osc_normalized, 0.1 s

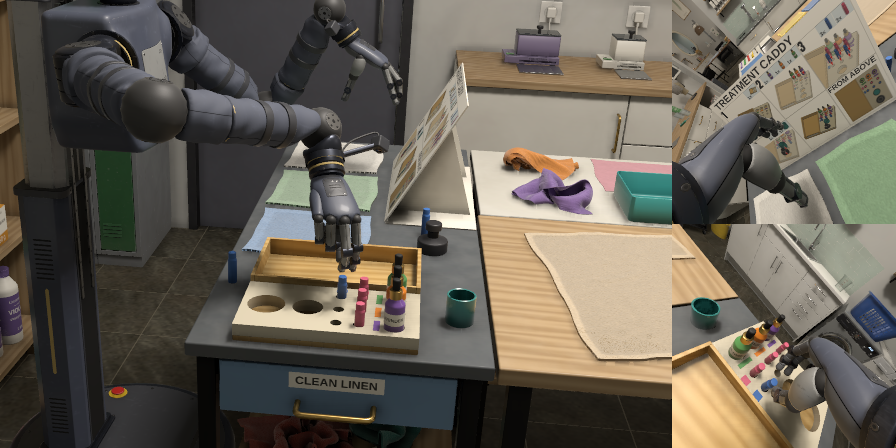R 544 -379 97, 3 -6 -100, 37 -93 7, 25, tips 15 27 124, 24 67 126, 6 67 125, -10 40 66, -22 39 60. L 531 302 200, 0 0 -100, -100 0 0, 96, tips 15 12 123, 21 -106 124, 4 -106 125, -12 -107 122, -28 -104 102. Base. Camera 656 -1675 689, -9 92 -38, 99 11 4

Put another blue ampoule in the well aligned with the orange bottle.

[0.022, 0.074, 0.034, 0.000, -0.002, 0.075, 0.38, 0.000, 0.000, 0.000, 0.000, 0.000, 0.000, 0.000, 0.000, 0.000, 0.000, 0.000, 0.000, 0.000, 0.000, 0.000, 0.000, 0.000, 0.000, 0.000, 0.000, 0.000, -1.00, 0.000, 0.000, 0.000, 0.000, 0.000, 0.000, 0.000, 0.000, 0.000, 0.000, 0.000, 0.000, 0.000, 0.000, 0.000, 0.000, 0.000, 0.000]
